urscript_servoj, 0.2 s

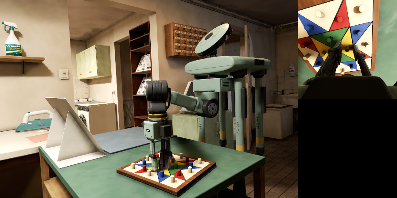R joints 10 109 -97 68 -70 91 147, 794 256 34, 0 0 -100, 100 0 0, 32. Torso joints 580. Base. Camera 1194 773 294, -58 -81 -6, -81 58 -5
servoj([0.1806, 1.9007, -1.6885, 1.1885, -1.2238, 1.5881, 2.5579])
rq_move(187)
set_torso([0.580])
set_base([0.000, 0.000, 0.0000])

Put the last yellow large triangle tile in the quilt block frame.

rq_move(183)
